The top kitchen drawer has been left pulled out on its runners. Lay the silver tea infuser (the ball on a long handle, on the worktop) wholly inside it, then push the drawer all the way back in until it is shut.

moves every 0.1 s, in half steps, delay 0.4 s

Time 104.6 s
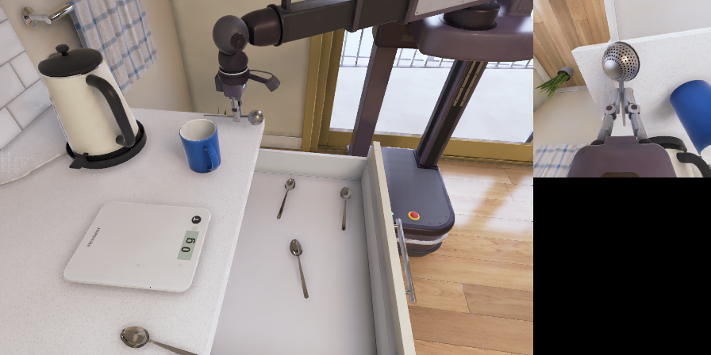C545 R482614413499600500476500403004e504565426

R558500440500534500500
R558500440498534500500
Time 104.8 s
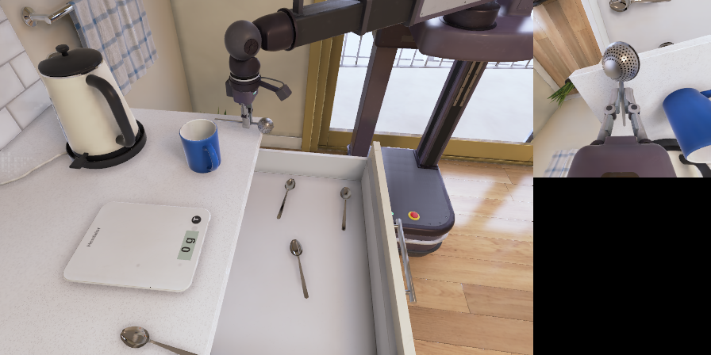C545 R489614407499600501464500407004e510566420

R558500440498534498500
R558500440500532498500
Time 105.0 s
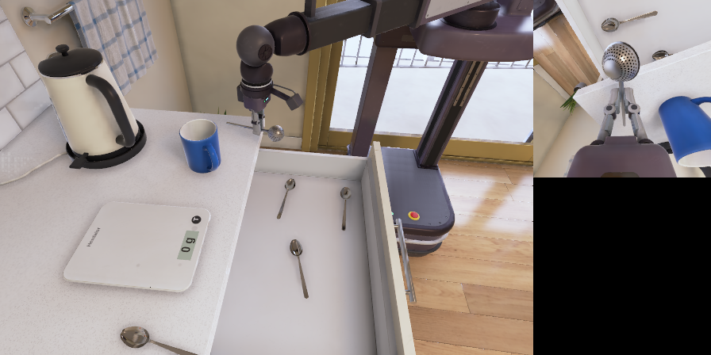C545 R495614400500600501452501412004e515565414

R558500438500532500500
R560500440500534500500
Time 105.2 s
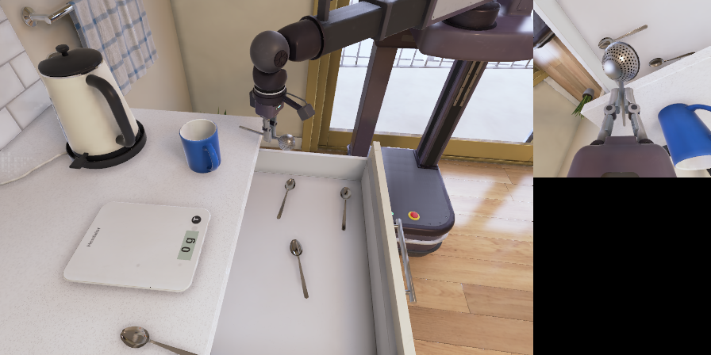C545 R502614393500600501441500419004e521565408

R560500440500534498500
R556500442500532498500
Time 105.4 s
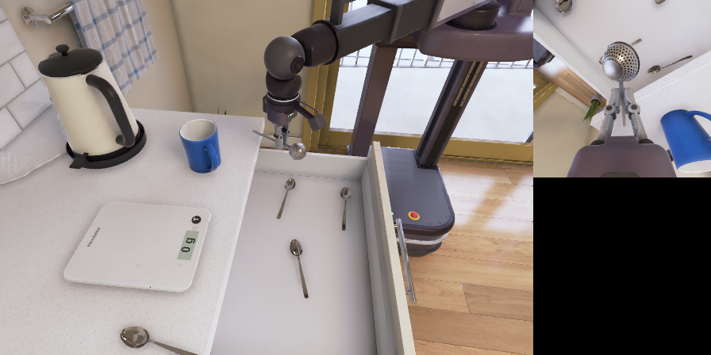C545 R508614387500600500431500428004e527565403

R547500451500528500500
R534500464498520500500
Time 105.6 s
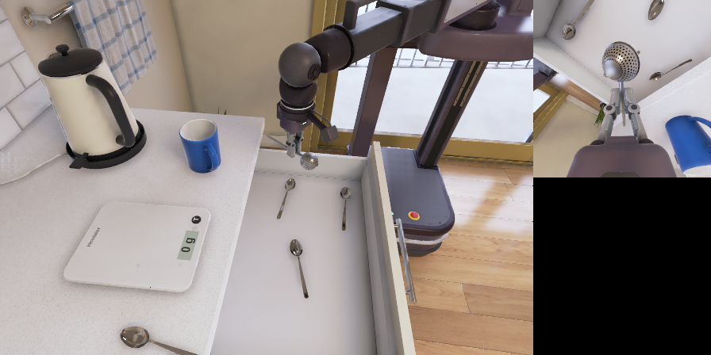C545 R515614380500600500422500437004e533565397

R517500481498510500500
R506500496
